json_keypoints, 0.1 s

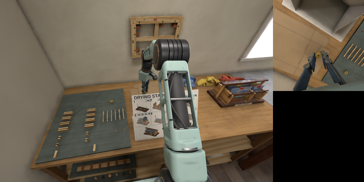R 641 -38 161, 0 0 -100, -71 70 0, 22. Base. Camera 3 123 747, 74 -11 -67, -15 -99 0
{"arm": {"points": [641.0, -38.0, 281.1, 656.6, -52.9, 161.2, 626.4, -23.3, 161.0]}, "base": [0.0, 0.0, 0.000]}

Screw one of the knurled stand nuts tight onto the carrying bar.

{"arm": {"points": [641.3, -38.7, 281.1, 654.0, -50.7, 161.2, 629.5, -26.8, 161.1]}, "base": [0.0, -31.7, 0.000]}
